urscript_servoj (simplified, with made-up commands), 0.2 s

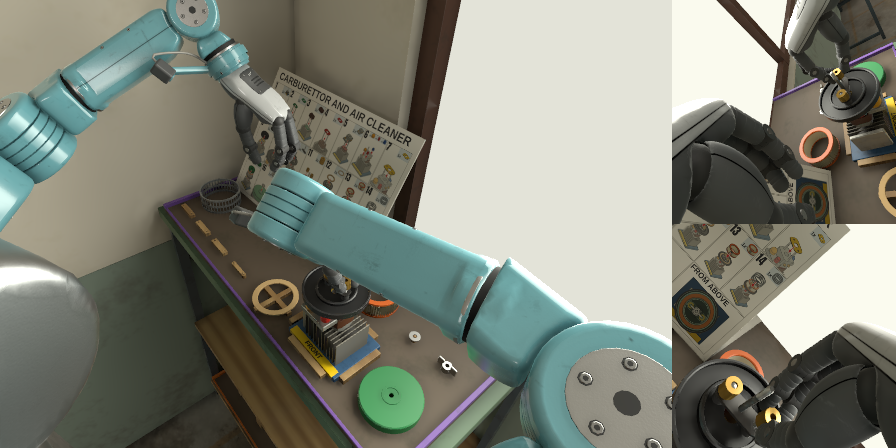R joints 132 26 -97 112 76 -89 94, 525 -76 178, 4 -2 -100, 99 -15 4, 6, tips 15 33 125, 25 55 125, 7 53 125. L joints 120 24 -74 55 116 -90 -40, 603 123 265, 0 0 -100, -19 98 0, 20, tips 15 -29 124, 24 -64 125, 6 -64 125. Torso joints 196. Base. Camera 160 -263 620, 67 38 -64, 52 -85 4
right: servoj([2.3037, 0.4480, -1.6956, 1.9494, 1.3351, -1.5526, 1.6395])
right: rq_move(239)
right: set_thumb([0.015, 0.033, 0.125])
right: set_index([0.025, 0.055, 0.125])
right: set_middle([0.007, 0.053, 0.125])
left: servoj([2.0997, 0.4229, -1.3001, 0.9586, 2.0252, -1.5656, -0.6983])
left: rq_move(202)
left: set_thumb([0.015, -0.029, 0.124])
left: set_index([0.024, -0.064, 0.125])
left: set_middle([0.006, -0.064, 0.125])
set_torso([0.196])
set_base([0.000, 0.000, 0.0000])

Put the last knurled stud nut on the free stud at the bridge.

right: servoj([2.3003, 0.4484, -1.6976, 1.9526, 1.3309, -1.5510, 1.6425])
right: rq_move(255)
right: set_thumb([0.017, 0.045, 0.121])
right: set_index([0.022, 0.047, 0.122])
right: set_middle([0.006, 0.047, 0.122])
left: rq_move(201)
set_base([0.000, 0.000, 0.0002])
